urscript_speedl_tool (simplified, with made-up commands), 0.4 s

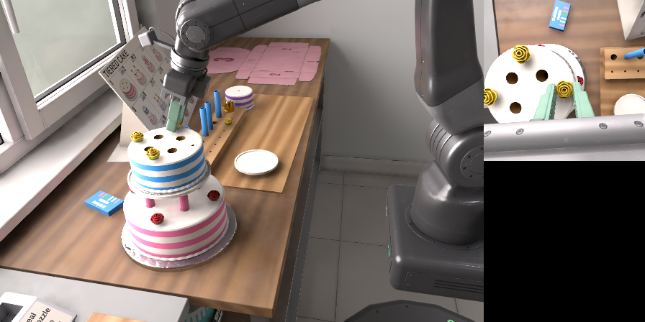R -155 376 754, -33 94 7, 23 0 97, 23. Base. Camera 612, -3 53 84, 100 6 0

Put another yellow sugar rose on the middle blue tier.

speedl(in_tool([0.000, 0.002, -0.001, -0.02, 0.00, -0.01]), a=5)
rq_move(166)
set_base([0.000, 0.000, 0.000])
